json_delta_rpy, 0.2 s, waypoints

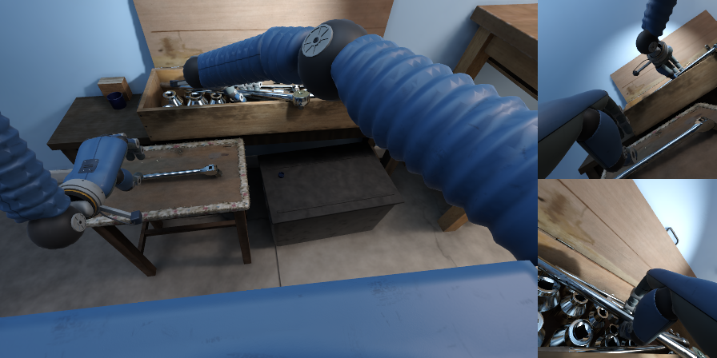R 956 0 692, 29 -29 -91, 84 -37 39, 10, tips 27 53 198, 37 90 200, 7 88 200, -22 94 193. L 635 331 676, 58 1 -82, -82 -1 -58, 35, tips 26 -44 198, 37 -105 200, 7 -105 199, -22 -107 194. Camera 97 -5 1238, 62 -7 -78, -10 -99 0

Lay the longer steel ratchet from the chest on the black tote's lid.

{"right": {"position": {"x": -1.2, "y": 0.7, "z": 15.7}, "rotation": {"roll": 0.0, "pitch": 0.0, "yaw": -0.1}, "grip": 0.00, "thumb": {"thumb_x": 0.5, "thumb_y": 5.9, "thumb_z": -1.6}, "index": {"index_x": 0.0, "index_y": -5.4, "index_z": -1.0}, "middle": {"middle_x": 0.0, "middle_y": -2.6, "middle_z": -1.6}, "ring": {"ring_x": 0.1, "ring_y": -0.1, "ring_z": -0.3}}, "left": {"position": {"x": -0.2, "y": 0.1, "z": 0.2}, "thumb": {"thumb_x": 0.0, "thumb_y": 0.2, "thumb_z": -0.5}, "index": {"index_x": 0.0, "index_y": -0.3, "index_z": 0.1}, "middle": {"middle_x": 0.0, "middle_y": -0.2, "middle_z": 0.1}, "ring": {"ring_x": 0.0, "ring_y": 0.6, "ring_z": 0.1}}}
